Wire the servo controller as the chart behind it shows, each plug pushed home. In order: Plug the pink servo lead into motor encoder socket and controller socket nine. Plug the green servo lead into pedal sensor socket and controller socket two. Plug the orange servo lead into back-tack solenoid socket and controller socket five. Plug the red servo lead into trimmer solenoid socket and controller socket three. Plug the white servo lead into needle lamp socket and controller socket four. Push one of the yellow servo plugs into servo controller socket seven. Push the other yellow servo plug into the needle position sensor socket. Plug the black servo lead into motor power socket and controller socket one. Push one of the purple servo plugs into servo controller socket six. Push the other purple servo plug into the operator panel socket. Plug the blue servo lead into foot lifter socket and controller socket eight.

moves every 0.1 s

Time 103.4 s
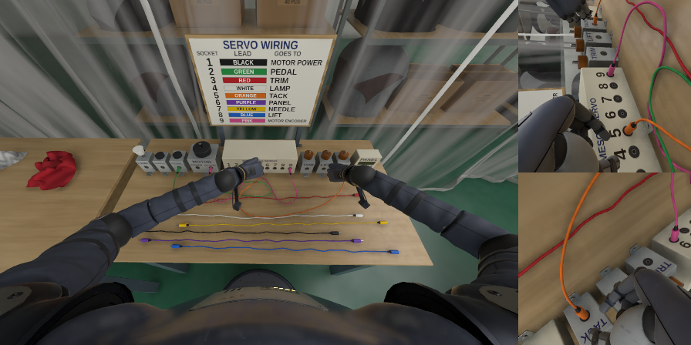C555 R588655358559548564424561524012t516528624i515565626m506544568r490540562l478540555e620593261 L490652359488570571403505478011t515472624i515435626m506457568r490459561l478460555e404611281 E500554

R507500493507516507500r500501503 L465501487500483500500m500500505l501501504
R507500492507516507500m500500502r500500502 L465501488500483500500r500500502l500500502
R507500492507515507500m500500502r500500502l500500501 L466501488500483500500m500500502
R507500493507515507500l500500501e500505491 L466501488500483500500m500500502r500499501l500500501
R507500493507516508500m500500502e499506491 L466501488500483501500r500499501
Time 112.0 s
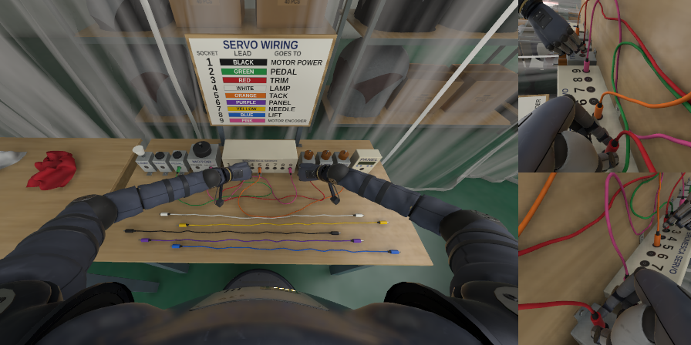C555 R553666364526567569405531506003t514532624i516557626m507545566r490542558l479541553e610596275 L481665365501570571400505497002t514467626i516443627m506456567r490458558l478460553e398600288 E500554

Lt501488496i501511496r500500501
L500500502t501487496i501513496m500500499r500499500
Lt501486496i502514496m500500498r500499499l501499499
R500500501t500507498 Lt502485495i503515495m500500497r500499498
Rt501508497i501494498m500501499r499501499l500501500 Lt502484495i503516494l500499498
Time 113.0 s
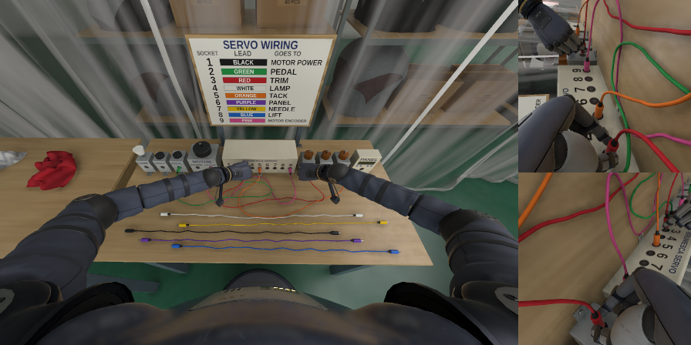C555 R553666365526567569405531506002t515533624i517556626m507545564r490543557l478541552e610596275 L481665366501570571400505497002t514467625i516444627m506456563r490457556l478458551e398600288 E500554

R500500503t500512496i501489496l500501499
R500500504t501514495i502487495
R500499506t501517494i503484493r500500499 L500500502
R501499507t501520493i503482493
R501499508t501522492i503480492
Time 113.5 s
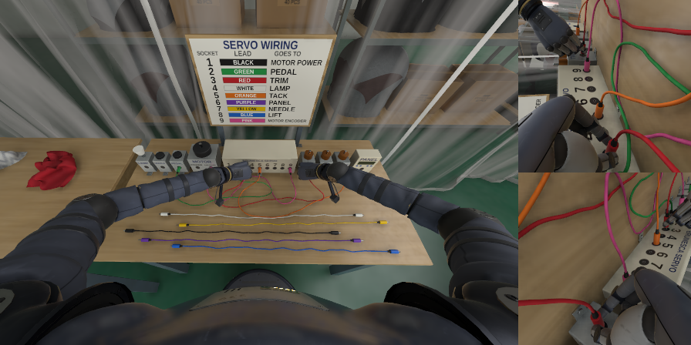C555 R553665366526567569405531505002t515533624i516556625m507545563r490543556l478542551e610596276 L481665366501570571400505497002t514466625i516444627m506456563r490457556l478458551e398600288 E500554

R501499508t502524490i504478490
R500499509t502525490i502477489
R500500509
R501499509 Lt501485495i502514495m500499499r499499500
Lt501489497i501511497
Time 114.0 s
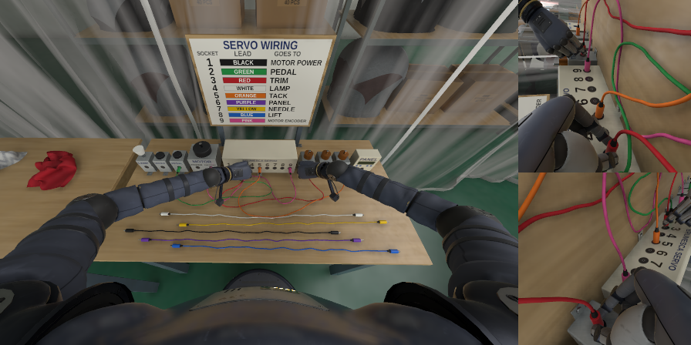C555 R553665367526567569405531505001t515534624i517556626m507545563r490543556l478542551e609596278 L481665366501570571400505497002t514467625i516444627m506455563r490457556l478458551e398600289 E500554

Lt501490497i501510497m500500501r500500501l501500501
Lt501489497i502512496m500501502r500501502
Lt501488497i502513496r500501501
Lt501486496i502514495
Lt501482495i502517494
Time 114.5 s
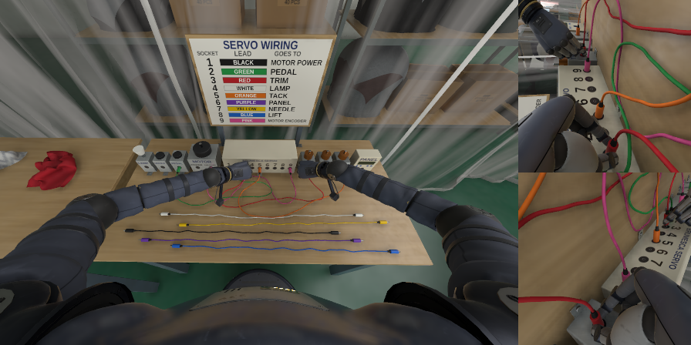C555 R553665367526567569405531505001t515534624i517556626m507545563r490543556l478542551e609595278 L481665366501570571400505497002t514467625i516444627m506456565r490458558l479459552e398600288 E500554

L499501502t502475491i504525490
Lt503470487i506529486m500500499r500499499
Li506530486l500500499
L500501503m500499499
L499501504t504470488m500499499r500500499
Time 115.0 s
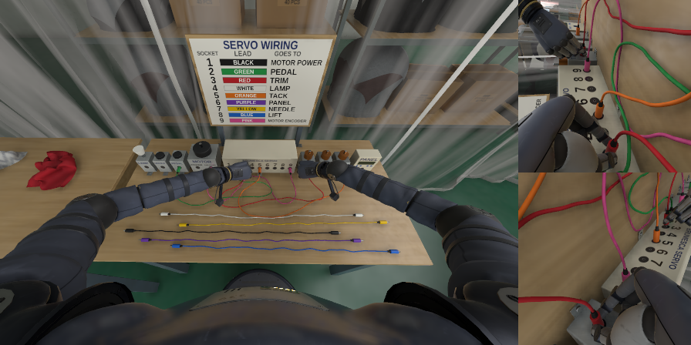C555 R553665367526567569405531505001t515534624i517556626m507545563r490543556l478542551e609595278 L481665366501570571400505497001t513466625i516444627m506455564r490457557l478459551e398600289 E500554

L499501505
L499501507
L498500508
L498500509
L498501510
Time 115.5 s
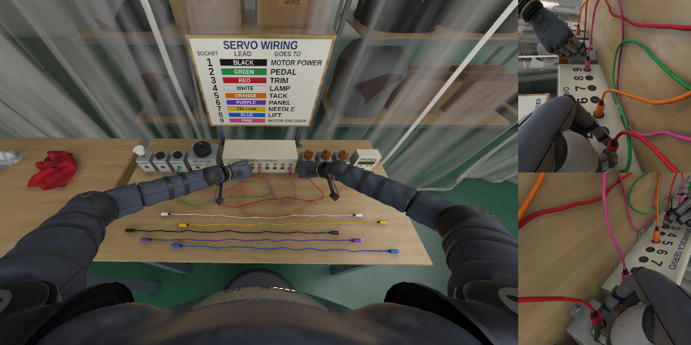C555 R553665368526567569405531505001t515534624i517556626m507545563r490543556l478542551e609596278 L480665367501571571400505497001t514466625i516444627m506455563r490457556l478459551e398599290 E500554

L497501511
L497500512
L497500512
hold
L497501508
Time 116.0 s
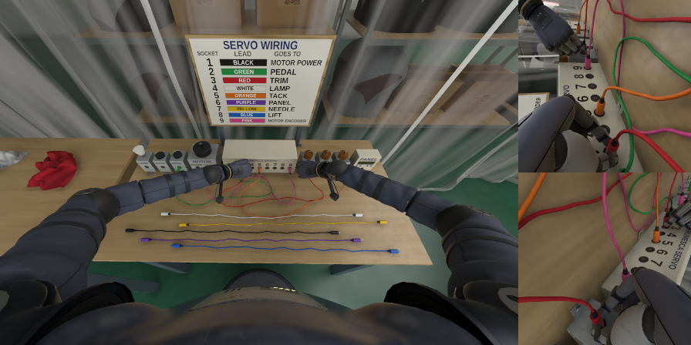C555 R553665368526567569405531505001t515534624i517556626m507545563r490543556l478542551e609596278 L480665369502571571400505497001t515466625i516444627m506455563r490457556l478459551e399598291 E500554

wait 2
R501500504t501513496i501488495 L498501505t501484495i503515494
R500500501t499500500i500499500 L499500502t500499500i500501500
R499495499501501500500t500498500i500501500 L500496499500499500500t500501500i499499500
R498489496501502500500t500498500i500502500 L500489496500498500500t500503500i499498500
R496481490500504501500t500496500i500503500 L499481491500497500500t500504499i500497499
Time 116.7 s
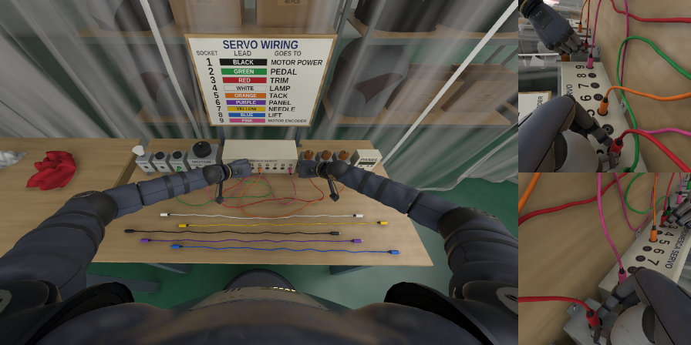C555 R553663366527567569405531507004t514532624i517557626m507545563r490543556l478542551e610595275 L480663367500571571400505496003t515468625i516445626m506455563r490457556l478459551e398598288 E500554

R494474486501506501500t500495500i499508500m500500502r500499502l500499501 L497476487500495500500t500507499i498486500m500501503r500501502l500501501
R499475482502510502500t501497500m500497504r500497503l501498505 L491475482500491500500t500505500i499490499m500502505r500502504l501503503
R506482480503514502500m500500505r500498506l500499503 L484479480500487500500t500502500m500501503r500501503l501502505
R513490480503516503500i499502500m500500504r500499504l501499505 L476488481500484500500t500499500i500499499m500502505r500501506
R517497482503517503500m500500502l500500503 L472496482501483500500l500500502
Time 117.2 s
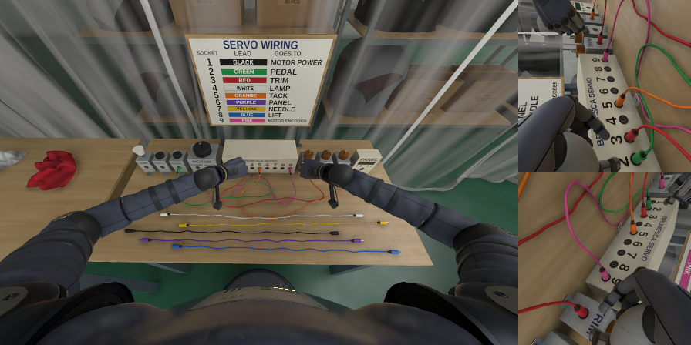C555 R555652357538566565408527528012t515528624i516566626m507544568r490540561l478540555e615597266 L473652358487571569403505477013t515473625i515434626m506457568r490459561l479461556e391604276 E500554

R518501483503517503500m499501504r500500502 L471500482501483500500m500501504r500501505l500500502
R518502483504518502500r500500502l500500502 L470501483500483500500i500501500r500500502
R518501483504518502500m500501503r500500502 L470502483500483500500i500501500m500500502r500500502l500500502
R518501483504517503500m500500502r500500502 L470502483500483501500m500499502
R519501483504517503500r500500502l501499501e503504482 L471502483500483501500l500500502
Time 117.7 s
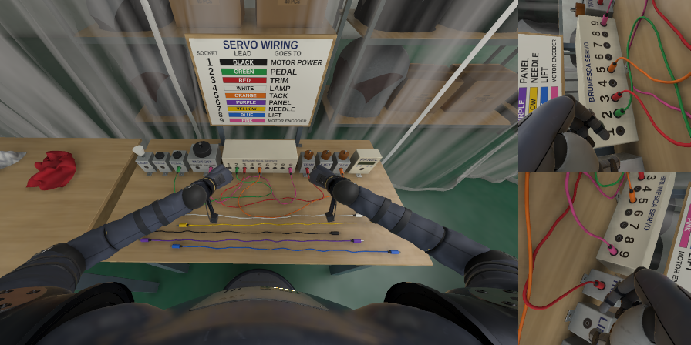C555 R566653347554564554420519558012t515528624i515566626m506544572r490540564l478540559e616602254 L456652348466571562415505447011t515472625i515434625m507458573r490460566l478461558e386610261 E500554

R519501482503517503500m500500501r500500502 L471501483500483500500e495503480
R518501483503517503500m500499501 L470501483500482500500m500499501e495501482
R518501483503517502500 L470502483500482501500
R518501483503518502500m500500501 L471502483500483501500
R519501484503518503500 L470501484500483501500
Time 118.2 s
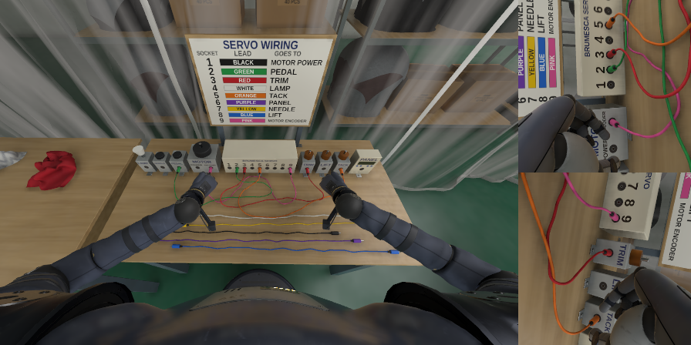C555 R575653338565565540440511579012t515528624i515566626m506543574r490540566l479539559e616604245 L440653339449571549434505425012t515472625i515434625m507457574r490460566l478461560e384611250 E500554

R519501484503517503500 L470501484500483501500
R519501483503517502500 L470502484500483500500
R519501483504517502500 L470502484500483500500
R519502483504517503500 L469503483500483501500
R520505483503517503500 L467506483500483501500
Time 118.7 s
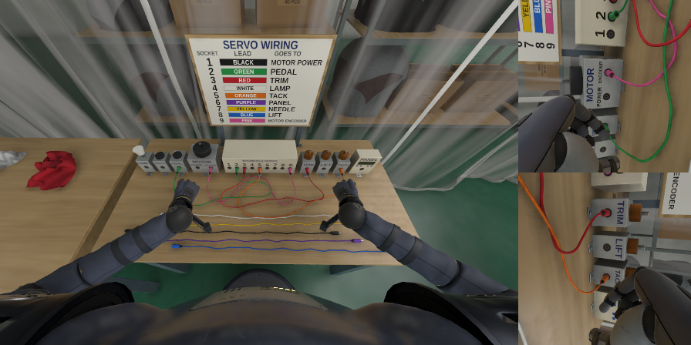C555 R587654327571567520471501596012t515528624i515566626m506544574r490540566l479539559e616606237 L421654329435571529464505407012t515472625i515434625m507457574r490460566l478461560e382610242 E500554

R521509483503517502500 L466509484500483500500e494495490
R521512483503517502500 L466513484500484500500
R520514485502515502500 L467515485500485501500
R517513487502512502500 L472513488499488501500
R513511490502509501500 L479510491499491500500
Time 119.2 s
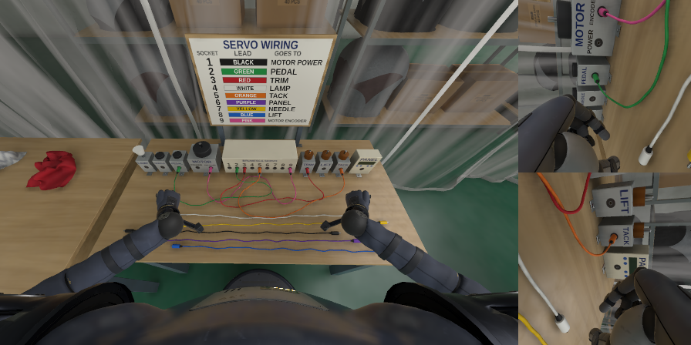C555 R598660317571570503500496600012t515528624i515566626m506544574r490540566l479539559e614608231 L403660320430571509492505400012t515472625i515434625m507457574r490460566l478461560e379608236 E500554

R507506495501505501500 L488506495500495500500
R502502498500502500500
L500500500
hold
R500501500 L500501500
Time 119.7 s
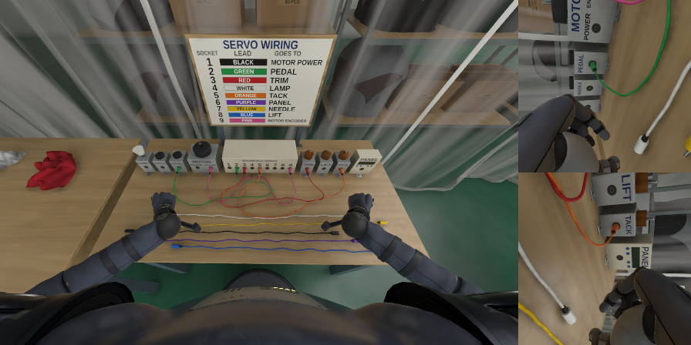C555 R600662316571570500505495600012t515528624i515566626m506544574r490540566l479539559e614608230 L400662319429571506496505400012t515472625i515434625m507457574r490460566l478461560e379608235 E500554

R500509501500499500500e500500502 L500509500500499500500
R500518501500498500500 L501518499500498500500
R501522501500498500500 L501522500500498500500
R500522500 L500522500
R499518500 L500518500
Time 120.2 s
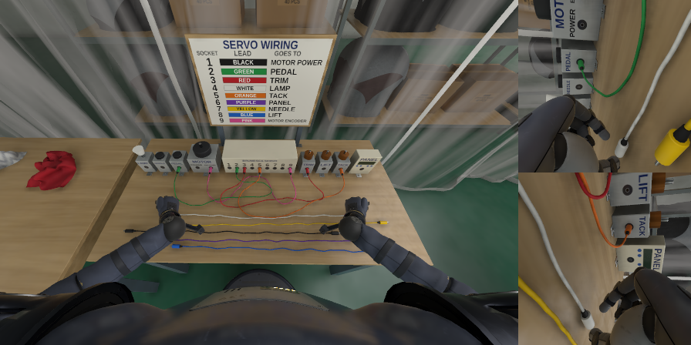C555 R600671316571570502502495600012t515528624i515566626m506544574r490540566l479539559e612610230 L400671318429570505499505400012t515472625i515434625m507457574r490460566l478461560e383612234 E500554

R499512500 L500513499
R500506500 L500507500
Lt501500500
Rt502500501 Lt503500500
Rt503500501 Lt504500500
Rt503503501i500495500 Lt503496500i500504500
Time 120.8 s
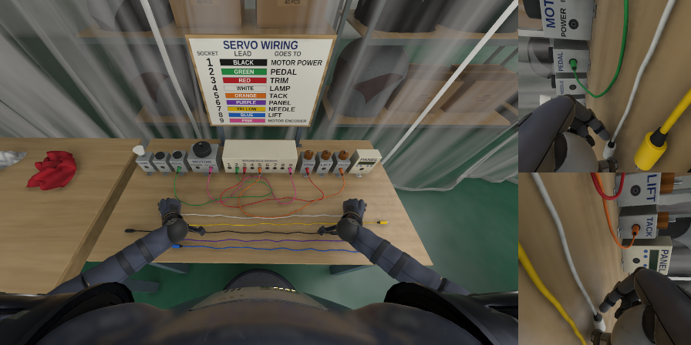C555 R600674317571570502502495600012t513528624i515566626m506544574r490540566l479539559e610612231 L400674319429570505499505400011t512472624i515434625m507457574r490460566l478461560e384613235 E500554

Rt502505500i500494500 L499501500t503495500i500505500
R502501500t502506500i500493500 Li501505500
Rt503506500i501493500 Lt503495500i501505500
R501501500t502505500i501493500 Lt503495500i501506500
Rt502502500i501495499 Lt502495500i500506500
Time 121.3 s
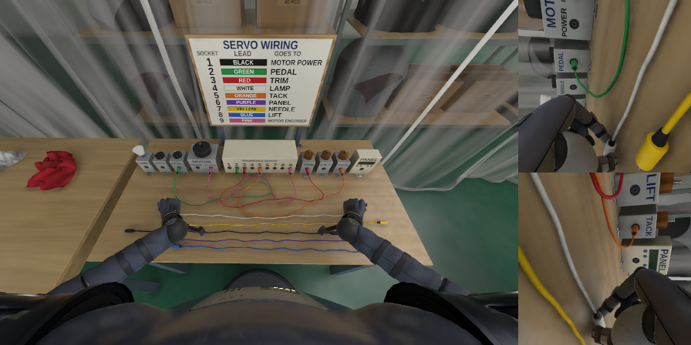C555 R600674317571570502502495600003t513533625i516559627m506544574r490540566l479539559e611612231 L400674319429570505499506400003t513467625i516440626m507456574r490460566l478461560e384613235 E500554

R500500499500499500500t502506498i501492497m500500499r500500499 L500500499t502500500
R500492499500498500500t503511496i502489495m500500497r500500497l500500498 L500491499499501501500t502496499i501506498r500500499
R498483500500497500500i502489496l501500497 L499481501498503502500t503491497i502510496m500500497r500500497l501499498
R491475503500493500500t501508498i501494498m500500497r500500497 L496474505496507503500t501490497i501508497e483483506
R482473506500490500500t501506498m500500497r500500497l500500498 L493472509495511505500t500493498i501504498m500500497r500500497l501500497e479477509
